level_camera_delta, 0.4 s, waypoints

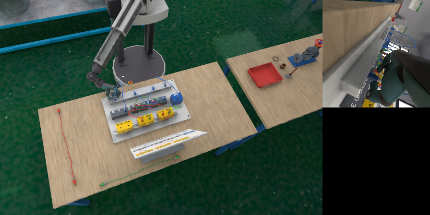R -212 1412 734, 35 34 -87, 93 0 37, 9, tips 18 28 104, 18 68 105, 6 36 86, -8 32 78, -18 32 70. Base. Camera 2276, 8 90 43, 100 -9 0

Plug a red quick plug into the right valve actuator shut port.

R486475535500500500499t500500500i500500500m500500500r500499499l500500500 B500500500
